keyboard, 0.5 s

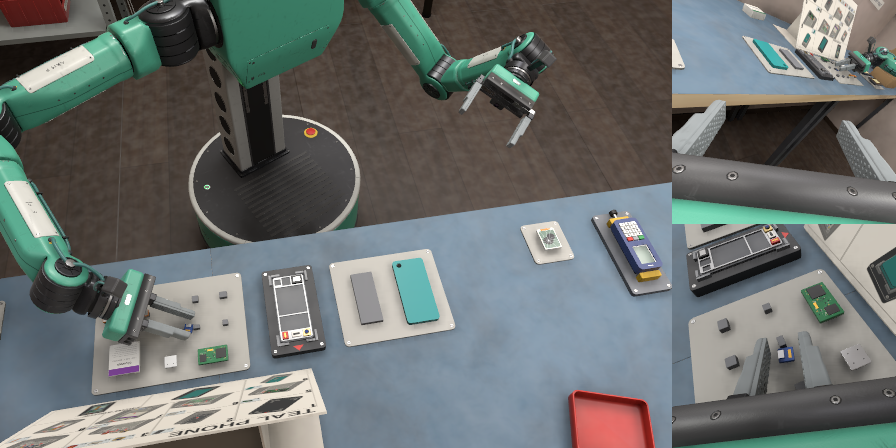R -246 909 414, 83 55 -7, -8 0 -100, 28. L 327 841 830, -52 19 -83, -83 -34 45, 110. Base. Camera 1755, 1 82 57, 100 -2 0

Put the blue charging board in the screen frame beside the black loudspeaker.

R> a1 f3 x12
